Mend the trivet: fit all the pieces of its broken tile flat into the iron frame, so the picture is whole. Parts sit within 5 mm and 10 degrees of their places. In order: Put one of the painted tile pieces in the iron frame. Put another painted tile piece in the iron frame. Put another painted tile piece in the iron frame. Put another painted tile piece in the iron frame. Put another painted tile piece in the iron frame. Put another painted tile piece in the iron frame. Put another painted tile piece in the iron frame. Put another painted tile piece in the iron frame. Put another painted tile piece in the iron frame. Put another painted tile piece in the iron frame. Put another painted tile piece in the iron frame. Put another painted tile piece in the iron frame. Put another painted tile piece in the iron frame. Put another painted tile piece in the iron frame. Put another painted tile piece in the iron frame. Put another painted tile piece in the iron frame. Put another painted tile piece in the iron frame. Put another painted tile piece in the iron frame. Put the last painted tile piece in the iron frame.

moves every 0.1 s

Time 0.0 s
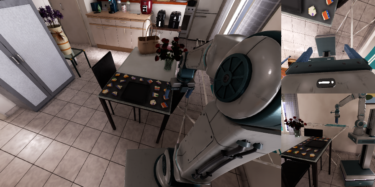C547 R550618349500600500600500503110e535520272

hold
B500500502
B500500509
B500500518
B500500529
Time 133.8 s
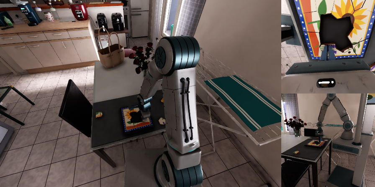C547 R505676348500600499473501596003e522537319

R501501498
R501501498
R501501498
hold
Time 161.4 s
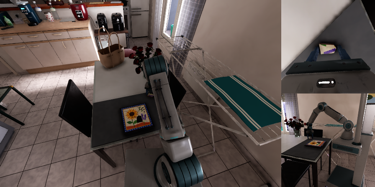C547 R522681410500600500592500461064e513565344

hold
hold
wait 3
R500492500
R500483499500499500500
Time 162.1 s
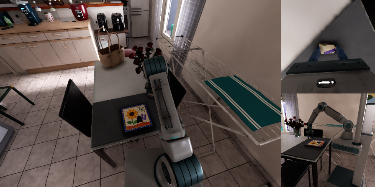C547 R522680410500600500592500461053e513565344

R497474493500493500500
R494472485500485500500
R488479473500473500500
R485489463499463500500
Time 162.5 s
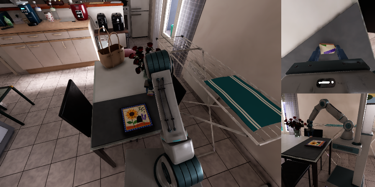C547 R521671406500600501597500475053e514555337

R482497456499457500500
R481498455499454500500
R481499454500453500500
R481499454499453500500
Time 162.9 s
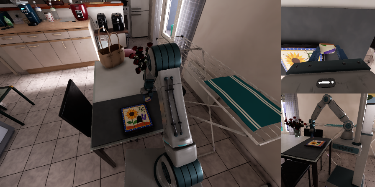C547 R512669386500600500590500543053e517545328

R480500453499453500500
R480500454499453500500
R480502453500453500500
R481503454500454500500
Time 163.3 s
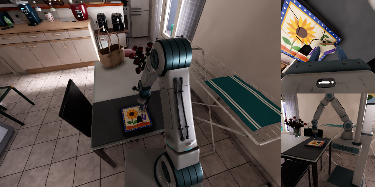C547 R504670367501600500544500590053e519539321

R482505457499457500500
R484506462499462500500
R487506470499470500500
R490505478500478501500
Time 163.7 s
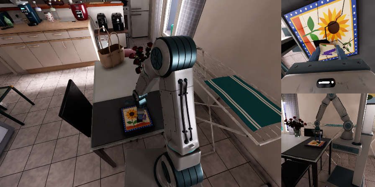C547 R498672351501600500491500600053e519536317

R494504486500487501500
R498503492500493500500
hold
R500501500500499500500
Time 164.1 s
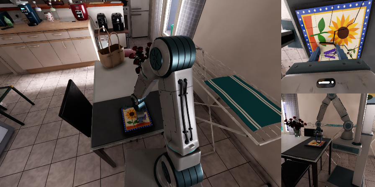C547 R496673347501600500477500597053e518536316

R500500500
hold
hold
hold
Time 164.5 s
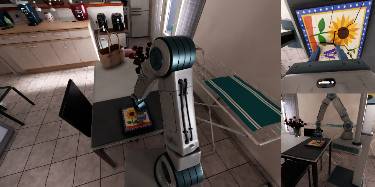C547 R496673347500600500477500597053e518536316

R501502501500499500500
R502503500
R501505500
R501505500
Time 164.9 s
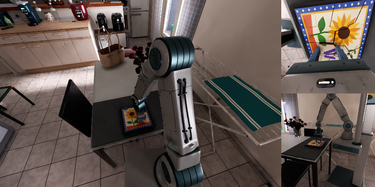C547 R496675347500600500476500597053e518537317

R500504500
hold
R500501499
hold
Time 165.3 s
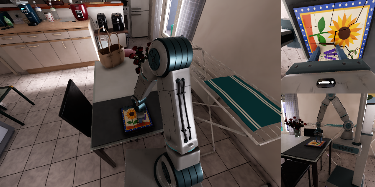C547 R496676347500600500476500597053e517537318

R500501500
R500501500500500500510
R500500500500500500505
hold
